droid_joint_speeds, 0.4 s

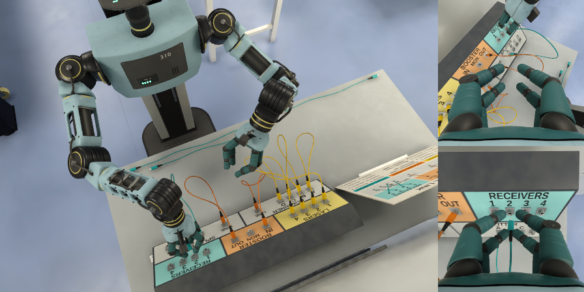R joints 73 14 -51 72 41 -95 130, 656 -101 187, 46 0 -89, 0 -100 0, 14, tips 19 -15 131, 19 15 131, -19 9 129, -19 -10 130. L joints 59 31 -23 106 76 -97 83, 524 100 298, 35 -61 -71, -87 -50 0, 19, tips 19 18 131, 19 -18 131, -19 -18 131, -19 18 131. Torso joints 640. Base. Camera 765 -23 1075, -37 12 -92, 38 93 -3

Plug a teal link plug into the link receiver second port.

[0.01, -0.06, -0.01, -0.18, -0.02, 0.10, -0.07, 0.88, 0.000, 0.000, 0.000, 0.000, 0.000, 0.000, 0.000, 0.000, 0.000, 0.000, 0.000, 0.000, 0.00, 0.00, 0.00, 0.00, 0.00, 0.00, 0.00, 0.83, 0.000, 0.000, 0.000, 0.000, 0.000, 0.000, 0.000, 0.000, 0.000, 0.000, 0.000, 0.000, 0.000, 0.000, 0.000, 0.000]
